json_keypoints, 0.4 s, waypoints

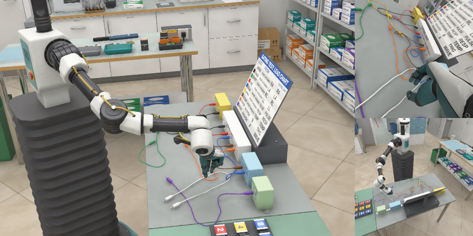R 362 -608 73, -3 5 -100, 84 54 0, 21, tips 15 29 124, 24 65 125, 6 65 125, -10 40 66, -21 39 60. Base. Camera -387 -1718 969, 44 78 -44, 85 -52 -6
{"arm": {"points": [365.3, -613.6, 192.5, 344.2, -618.9, 72.7, 379.1, -596.8, 72.7], "thumb": [15.2, 28.6, 124.3], "index": [24.0, 64.8, 125.4], "middle": [6.4, 65.2, 124.9], "ring": [-9.8, 40.2, 65.9], "little": [-20.9, 38.8, 59.7]}, "base": [0.0, 0.0, 0.000]}

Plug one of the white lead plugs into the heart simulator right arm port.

{"arm": {"points": [323.0, -601.7, 189.6, 306.1, -615.8, 69.8, 324.7, -578.7, 70.0], "thumb": [15.2, 28.8, 124.3], "index": [23.7, 65.7, 125.4], "middle": [6.6, 65.5, 124.9], "ring": [-9.9, 40.2, 65.5], "little": [-20.6, 38.7, 59.7]}, "base": [-0.1, 0.0, 0.000]}
